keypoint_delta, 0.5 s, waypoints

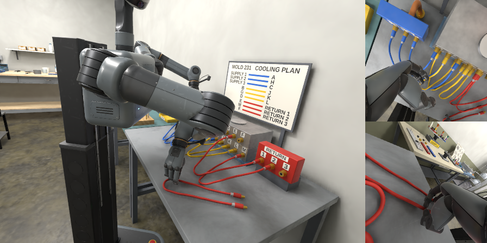R 7 446 610, -1 100 -1, -33 -1 -94, 0, tips 18 35 108, 24 53 110, 6 45 63, -14 43 56. L 101 226 1016, 7 50 -87, 3 -87 -49, 47, tips 17 -15 123, 26 -79 125, 6 -79 125, -13 -40 67. Base. Camera 1279, 2 30 95, 100 -8 0

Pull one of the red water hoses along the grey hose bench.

R488502523503500502500501503t503521487i499481486m500500500r500499500 L500500500t500501500i500500500r500500500 B500500500
